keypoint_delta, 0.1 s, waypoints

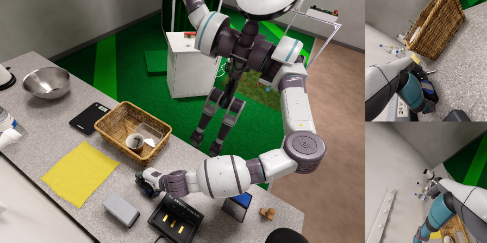R -123 209 780, -48 30 -83, -73 38 56, 119, tips 21 -14 152, 30 130 154, 6 130 155. L -78 881 283, -28 94 -21, 73 6 -68, 66, tips 21 -11 154, 30 -98 155, 6 -96 154. Camera 916, 8 78 62, 99 -10 0

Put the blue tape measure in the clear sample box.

R499499500501501501501501500t500500500 L500493501491500509510501487t501473497i499518497m500510498
